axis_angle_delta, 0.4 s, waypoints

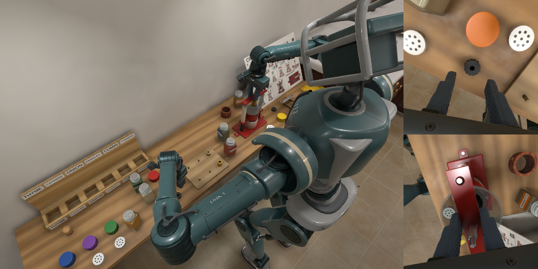R 407 -115 207, 0 0 -100, 100 0 0, 25. L 325 404 69, 0 1 -100, 27 -96 -1, 41. Base. Camera -94 574 905, 52 -39 -76, -64 -77 -4

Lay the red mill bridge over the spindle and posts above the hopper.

right position: -0.1 0.1 -1.0; rotation: -0.08 -0.04 1.00 0.5; gripper: 1.7
base: 0.0 0.0 0.0
